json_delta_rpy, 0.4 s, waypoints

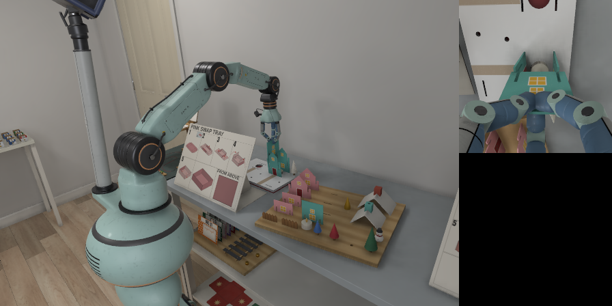R 642 53 172, -4 -4 -100, 85 -53 -1, 0, tips 0 -7 146, 6 3 146, -9 5 147. Base. Camera -400 -899 701, 59 72 -38, 74 -66 -10

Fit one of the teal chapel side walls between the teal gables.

{"arm": {"position": {"x": 0.0, "y": 0.0, "z": -30.0}, "rotation": {"roll": 0.3, "pitch": -0.4, "yaw": 0.0}, "grip": 0.04, "thumb": {"thumb_x": 0.0, "thumb_y": 13.9, "thumb_z": -7.7}, "index": {"index_x": -17.3, "index_y": -9.1, "index_z": -12.8}, "middle": {"middle_x": 20.4, "middle_y": -12.1, "middle_z": -13.5}}, "base": {"forward": 0.0, "left": 0.1, "turn_left": 0.0}}
